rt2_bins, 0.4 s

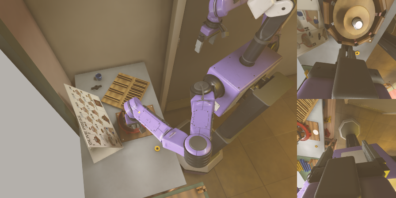R 259 40 432, 0 0 -100, 0 -100 0, 94. L 215 519 152, 0 0 -100, -37 -93 0, 10. Base. Camera -128 718 1085, 40 -33 -86, -61 -79 2

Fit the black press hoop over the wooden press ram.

0 128 128 128 128 128 128 0 128 128 128 129 128 128 255 128 128 128
